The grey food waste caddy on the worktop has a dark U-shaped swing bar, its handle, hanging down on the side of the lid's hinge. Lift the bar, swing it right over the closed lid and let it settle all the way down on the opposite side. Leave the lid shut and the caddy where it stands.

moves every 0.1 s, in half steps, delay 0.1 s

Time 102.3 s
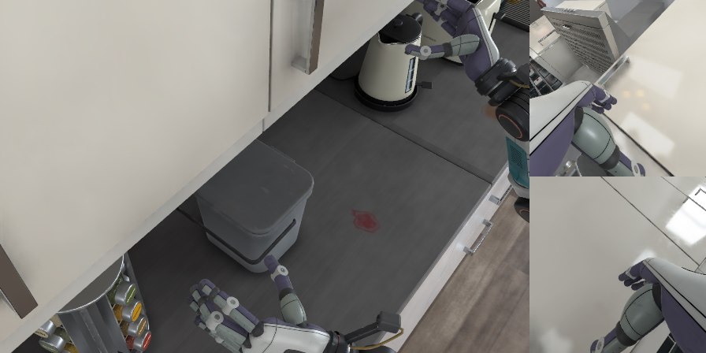C550 R561634442403487518522462590093t515490622i521603619m504605623r487605619l472601598e639723421 L493659342445485582572541556093t515510622i521397619m504395623r487394619l472398598e571742279

hold
Lm500501500
Li498500500m500515501r500508502l500502501
Li496500500m500539494r500536501l501519507
Li495500499m501558477r501558485l504543503
Lm502553465r503562465l509561482
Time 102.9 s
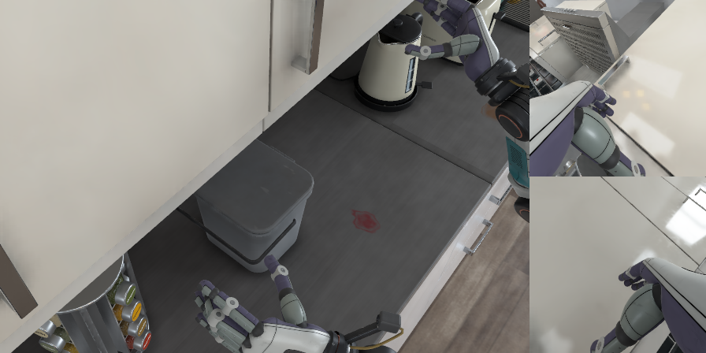C550 R561634442403487518522462590093t515490622i521603619m504605623r487605619l472601598e639723421 L493659342445485582572541556087t515510622i519397619m504420622r487415622l472408603e571742279

Lm502532470r504541461l509550468
Li499500500r503518470l507528470
Lm501503493r501505486l503509483
Lm500501497l502502494
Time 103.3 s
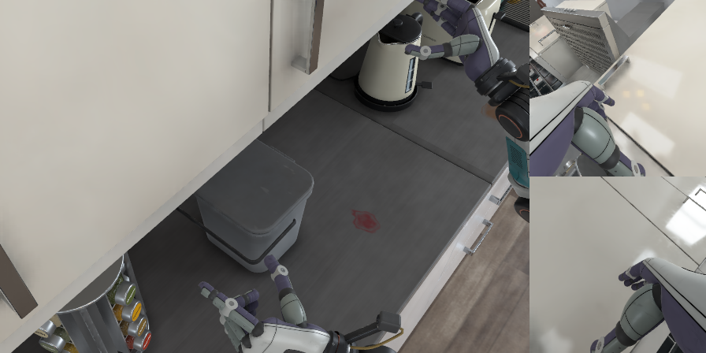C550 R561634442403487518522462590093t515490622i521603619m504605623r487605619l472601598e639723421 L493659342445485582572541556066t515510622i516397619m506463590r491467585l480465578e571742279

L500502503496502499500t500496500i500503501r500501497l501501497
L500508506488502498500t500493500i500506502l501500498
R501498498 L499516510481504497500t500490500i500509503
R501498498 L498524514474508494500t500489500i499510503
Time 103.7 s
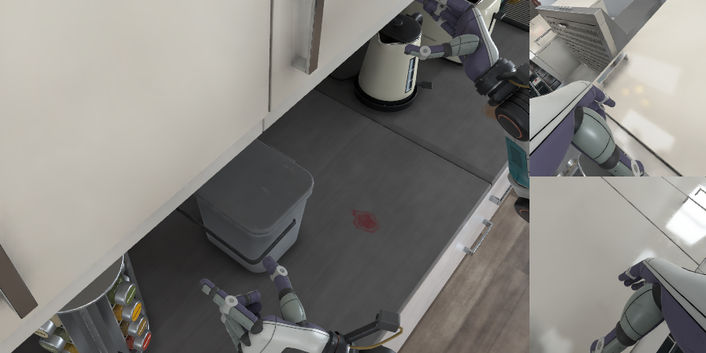C550 R561634443403487518522462590093t515490622i521603619m504605623r487605619l472601598e639723421 L493661343446490584573544552058t515505622i516400620m506463587r491469578l481468571e569741276

L499530520462510492500t500488500i499511502
L496536526454512492500t500488500i500511502
L494544532448518493500t500490500i500511501
L494548535444522492500t500493500i500509501e422406413
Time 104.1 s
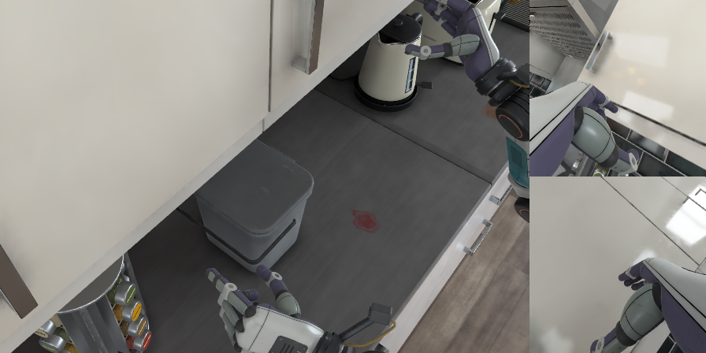C550 R561633442403487518522462590093t515490622i521603619m504605623r487605619l472601598e639722421 L492669348453518587579552532038t515491622i515413623m506464587r491469578l481468571e560733262

L494550537443526496500t500494500i500509500e423392421
L494550537443530499500i500510500e431388436
L494552537446536501500t500495500i500509500e438388452
L493552539451540502500t500494500i500509500e442392469
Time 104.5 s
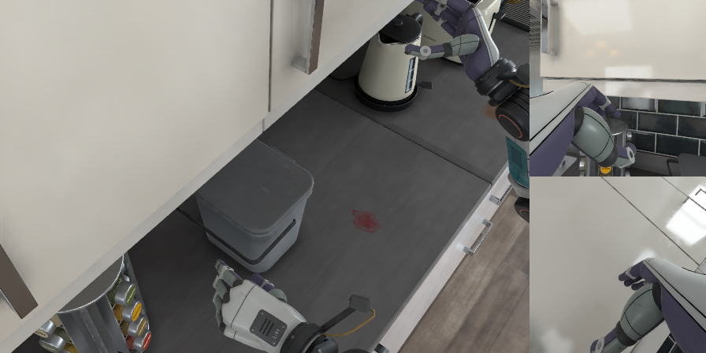C550 R561633442403487518522462590093t515490622i521603619m504605623r487605619l472601598e639722421 L492682356471555579583555492025t515484622i515425623m506464587r491469578l481468571e544712246

L492554538457544508500t500493500
L492554538464550514500t500493500i500505500
L494554537472554518500t500493500
L497552537477554520500t500496500
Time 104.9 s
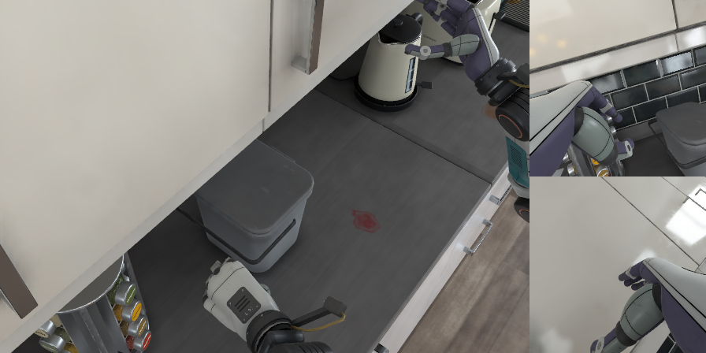C550 R561634442403487518522462590093t515490622i521603619m504605623r487605619l472601598e639722421 L490695364491576564568552448014t515477622i515433623m506464587r491469578l481468571e534692242

L496548536485552521500t500495500
L496544533492546522500t500497499i500504500r500500499
L497542531496542520500t500499500i499500500
L501542530500542521500t500499500e495548546
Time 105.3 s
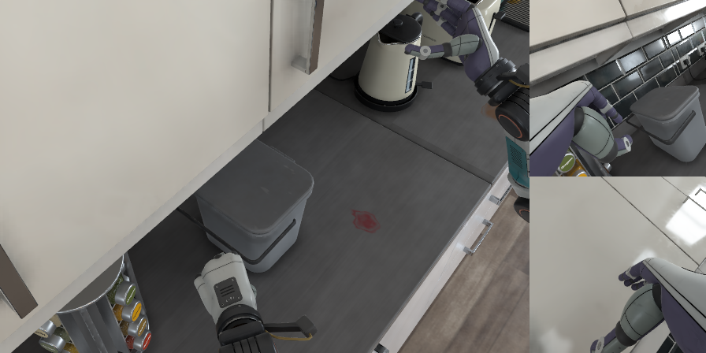C550 R561634442403487518522462590093t515490622i521603619m504605623r487605619l472601598e639723421 L489706370500582557536553423008t515472622i515435623m506464587r491469578l481468571e528686248

L501542530508542525500i500498500e509580555
L501548530514540527500e518592562
L501554530521540534500
L502556531528536537500
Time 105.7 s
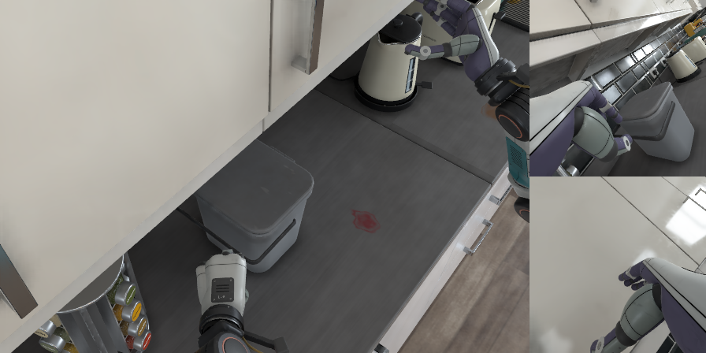C550 R561634442403487518522462590093t515490622i521603619m504605623r487605619l472601598e639723421 L489716377503579561501561421008t515472622i515434623m506464587r491469578l481468571e529701260

L504554529531530537500
L502548525530524533500
L502540520525518526500
L501532517520514520500
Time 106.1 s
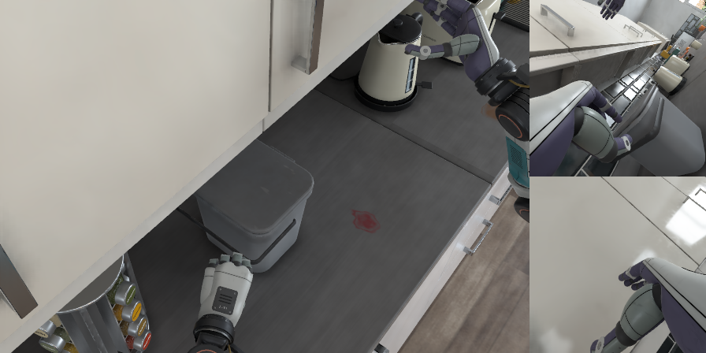C550 R561634442403487518522462590093t515490622i521603619m504605623r487605619l472601598e639722421 L490727383500564577469574440008t515472622i515434622m506464587r491469578l481468571e535717275

L502522513515510516500
L502514510509506511500
L500508503503504505500
hold
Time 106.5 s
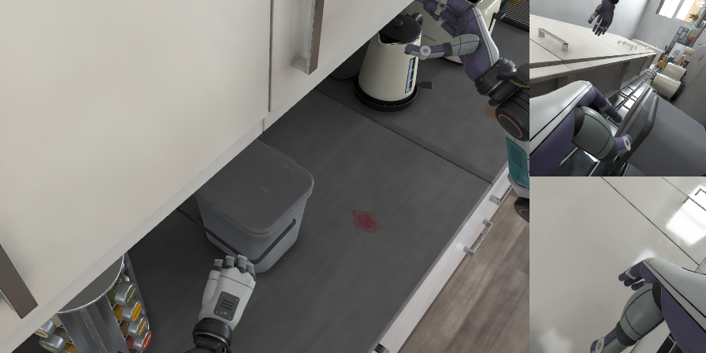C550 R561634442403487518522462590093t515490622i521603619m504605623r487605619l472601598e639722421 L490731386500555583458576450008t515471622i515434622m506464587r491469578l481468571e538721283

L500498500500500500500
hold
hold
L505510512
L508524525
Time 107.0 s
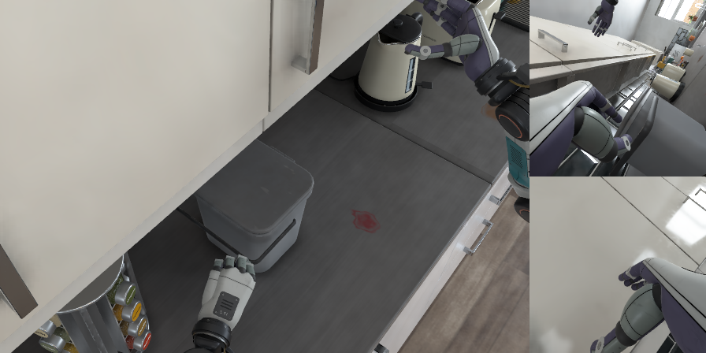C550 R561634442403487518522462590093t515490622i521603619m504605623r487605619l472601598e639722421 L490731386500555583458576450008t515471622i515434622m506464587r491469578l481468571e538721284

L510532538
L512534542500498500500
L516532537
L514526527
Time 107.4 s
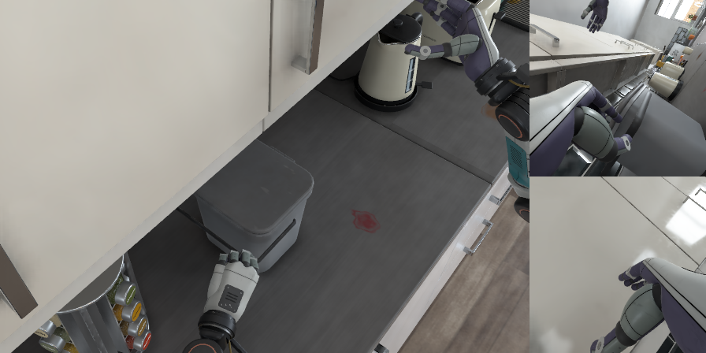C550 R561634443403487518522462590093t515490622i521603619m504605623r487605619l472601598e639722421 L492738394500555583458576450008t515471622i515434622m506464587r491469578l481468571e539723291

L510518519
L510512513e500500506
hold
hold
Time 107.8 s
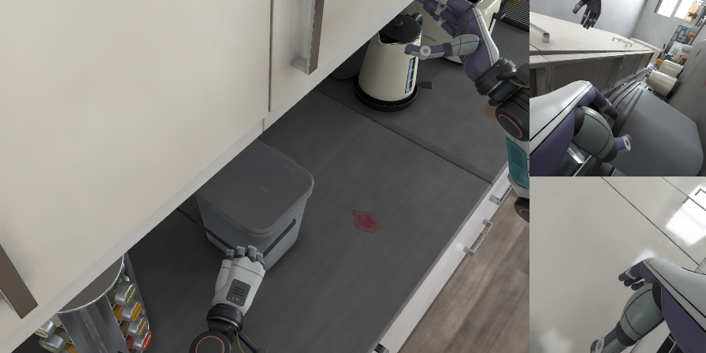C550 R561634443403487518522462590093t515490622i521603619m504605623r487605619l472601598e639722421 L495742399500555583458576450008t515471622i515434622m506464587r491469578l481468571e540724295

hold
hold
L505490504
L508482506
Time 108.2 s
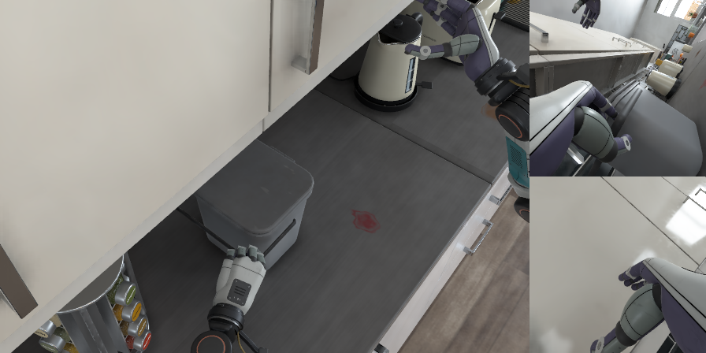C550 R561634442403487518522462590093t515490622i521603619m504605623r487605619l472601598e639722421 L495742399499555583458576450008t515471622i515434622m506464587r491469578l481468571e540723295

L506480505
L501480498500502500500
L500476497498502499500
L500470497498502499500
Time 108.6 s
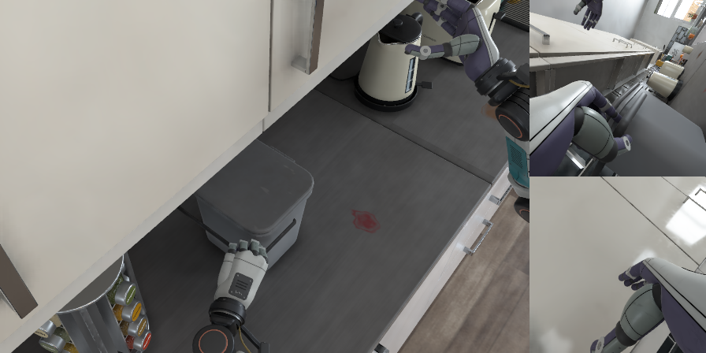C550 R561634442403487518522462590093t515490622i521603619m504605623r487605619l472601598e639722421 L495738399500555583458576450008t515472622i515434622m506464587r491469578l481468571e540723294

L501464498498502499500t500499499
L503458500498504499500
L505454504496504502500
L509448508492502503500t499499500
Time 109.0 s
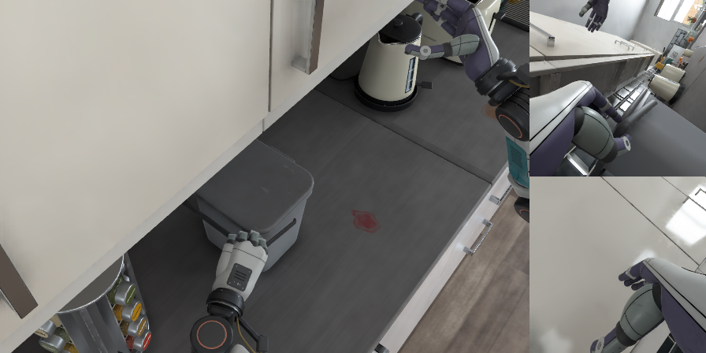C550 R561634442403487518522462590093t515490622i521603619m504605623r487605619l472601598e639722421 L496730399502557582457575449008t515471622i515434622m506464587r491469578l481468571e538721292

L514444515487502510500
L519442521481502513500e465458489
L525444529477500517500
L531448534473500522500
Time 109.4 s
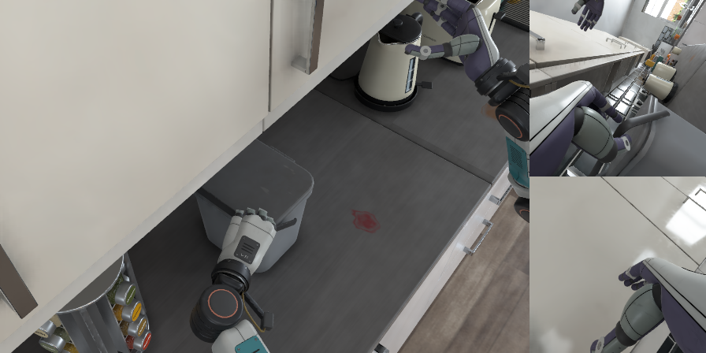C550 R561633442403487518522462590093t515490622i521603619m504605623r487605619l472601598e639723421 L499719403498566575451565442008t515471622i515434622m506464587r491469578l481468571e532715290

L537452542468500528500
L541458548464500533500t500499500
L545468552463500534500
L550476553460500537500
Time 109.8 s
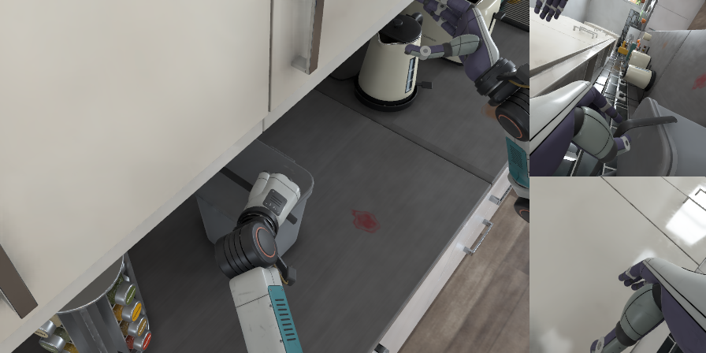C550 R561634442403487518522462590093t515490622i521603619m504605623r487605619l472601598e639723421 L506710412482580557440537429007t515471622i515434622m506464587r491469578l481468571e524701294

L548484554459498542500
L550490556459498542500t501500500
L550500556460500544500
L550508556460502544500
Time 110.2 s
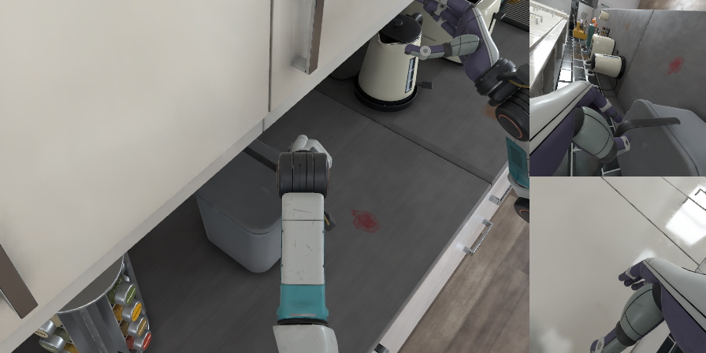C550 R561634442403487519522462590093t515490622i521603619m504605623r487605619l472601598e639723421 L516707423456584530436494424007t515471622i515434622m506464587r491469578l481468571e521687311

L550518553462502544500
L547526550465504544500
L542534546468506541500
L540540542470506538500
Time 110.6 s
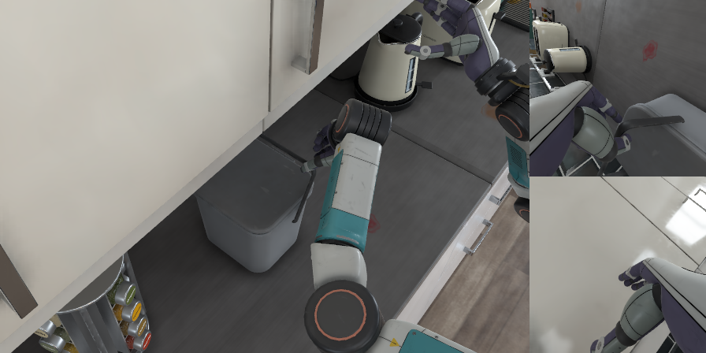C550 R561634443403487519522462590093t515490622i521603619m504605623r487605619l472601598e639723421 L525712434430571510443453433007t515471622i515434622m506464587r491469578l481468571e528677334

L537546537474508536500
L532552530480510533500
L525556524487510528500
L520558517492512522500
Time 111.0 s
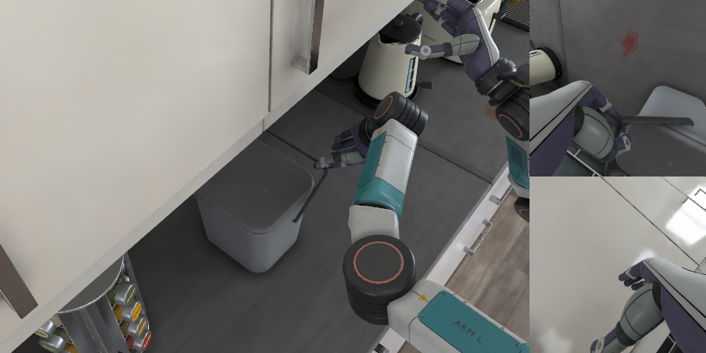C550 R561634443403487519522462590093t515490622i521603619m504605623r487605619l472601598e639722421 L532722441414551503455428446007t515471622i515434623m506464587r491469578l481468571e541676350

L512554510497512516500e518518510
L506548505501512511500
L502544501502510507500
L498540499503510505500
